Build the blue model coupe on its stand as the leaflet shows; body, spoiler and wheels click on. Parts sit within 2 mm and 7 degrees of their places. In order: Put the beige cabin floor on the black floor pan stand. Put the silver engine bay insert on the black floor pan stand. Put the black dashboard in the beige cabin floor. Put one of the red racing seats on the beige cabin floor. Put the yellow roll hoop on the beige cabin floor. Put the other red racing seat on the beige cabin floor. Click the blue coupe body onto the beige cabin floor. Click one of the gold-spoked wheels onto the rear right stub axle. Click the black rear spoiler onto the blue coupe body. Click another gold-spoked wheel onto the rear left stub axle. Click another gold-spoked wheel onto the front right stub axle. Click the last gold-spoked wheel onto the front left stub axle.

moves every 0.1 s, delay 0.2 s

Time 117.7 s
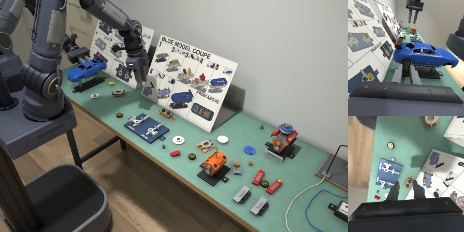C538 R468662512514599496528500596035e419551473 L394684589572526435433500426012e319598613

L500499499
L501499497
L503499496
L504499495
L504499495
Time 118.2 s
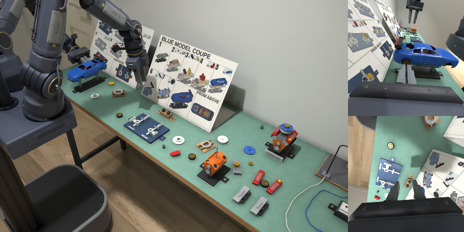C538 R468662512514599496528500596035e419551473 L394683588572526435433500426003e319598613

L505499494
L506499493
L506499493
hold
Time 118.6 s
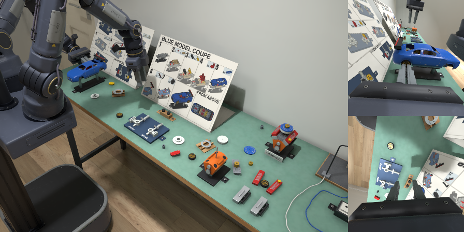C538 R468662512514599496528500596035e419551473 L394683588572526436433500425003e319598613

L504499495
L501499497
L500499499
L498499500
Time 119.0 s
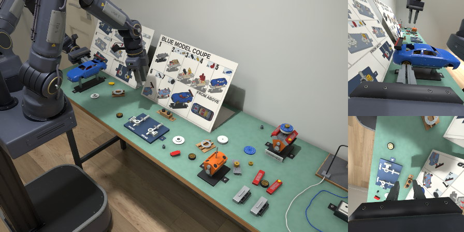C538 R468662512514599496528500596035e419551473 L395683588572526436433500425003e319598613

hold
hold
hold
hold
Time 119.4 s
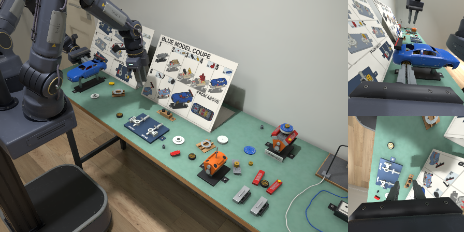C538 R468662512514599496528500596035e420551473 L394683588572526435433500426003e319598613

hold
L499500501
hold
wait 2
R500499499500504499500 L489498507500500501536
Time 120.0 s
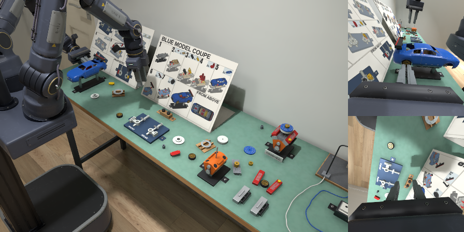C538 R468662512514599496528500596035e419551473 L394683588572526435433500426003e319598613

R500499499499509498500 L481496514502501502500
R499499499498513497500 L482491511506503505500
R500500498498516497500 L490485501510504509500
R500500498498517496500 L495482495513505512500
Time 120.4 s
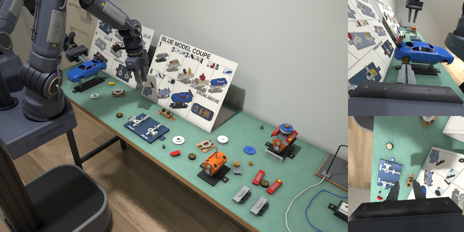C538 R468662512515599494536500593035e419551474 L389683592571529435432500426005e317597613

R500499497498517496500 L496481493513505513500
R500499498498516496500 L496482493513505513500
R500499498499515497500 L496483492513506512500
R500499498499512498500 L495485490513506512500
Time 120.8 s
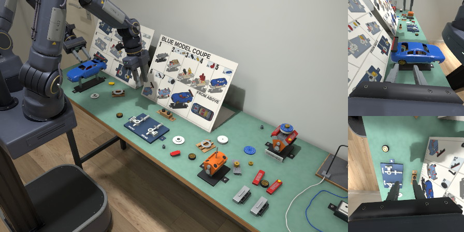C538 R468662511518597487557501582035e418550478 L387675590559551438427501431039e319580604

R499499498499508498500 L494486488514506512500
R499500499499504499500 L494487487514505511500
L494489485514505511500
L493491483514505511500
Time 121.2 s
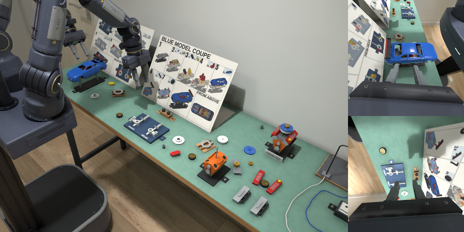C538 R468662511519597482569500572035e416551482 L385669586544572446422501438039e321566591

L493492482515506510500
L492492482515506510500
L492492482515505510500
L493492483514505509500
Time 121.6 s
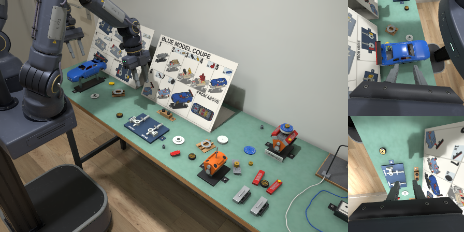C538 R468662511519597482570500572035e417551482 L382666580528587460417501444039e321556578

L494493484513505509500
L495495488510504507500
L496496491507502505500
hold
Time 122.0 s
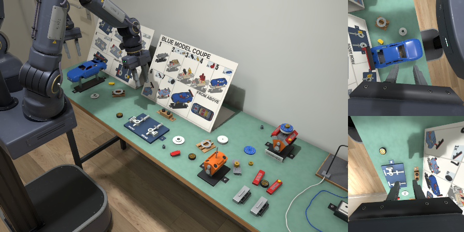C538 R468662511519597482570500572035e417551482 L380663573513596477413500450039e321551567

hold
hold
L499499499
hold
hold
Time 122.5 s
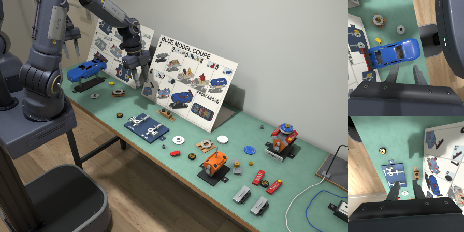C538 R468662511519597482570500572035e417551482 L379662571510598481413500451039e321549564

hold
R498499500 L499499499
hold
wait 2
B500498500
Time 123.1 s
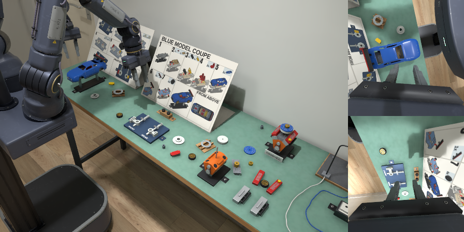C538 R468662511519597482570500572035e416551482 L379662571510598481413500451039e320549563

B500493500
B500486500
R501500498 B500479500
B500471500
B500463501
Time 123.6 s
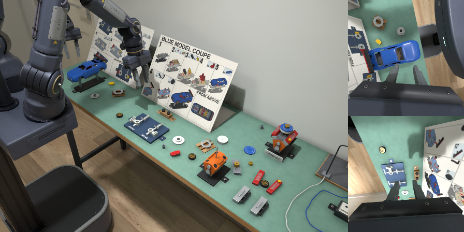C538 R470662509519596482570500572035e419551480 L381662570510598481413500451039e323549562

B500457501
B501452501
B501446501
B500442500
